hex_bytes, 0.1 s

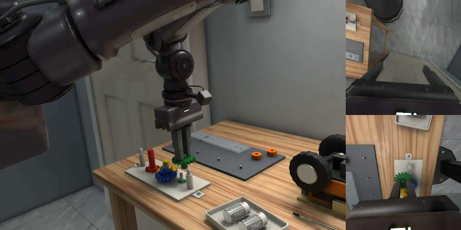R -5 300 718, 0 100 0, -71 0 -70, 14. L -278 81 1152, 0 100 0, -76 0 65, 110. Base. Camera 373, -3 28 96, 100 9 0

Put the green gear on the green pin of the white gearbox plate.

7EF81B817800800800E9A800800800800800800000800800800
